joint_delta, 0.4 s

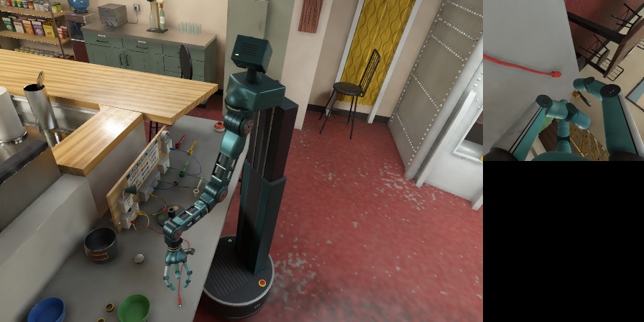R joints -16 16 71 8 -82 -57, 490 228 66, 23 72 -65, 20 62 76, 39, tips 0 29 106, 24 14 152, -24 14 152. Torso joints 754. Base. Camera 734 875 1269, -49 -62 -61, -82 57 8

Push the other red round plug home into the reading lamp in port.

R479529398493578522499t500500499i500500500m501499499 B500500500
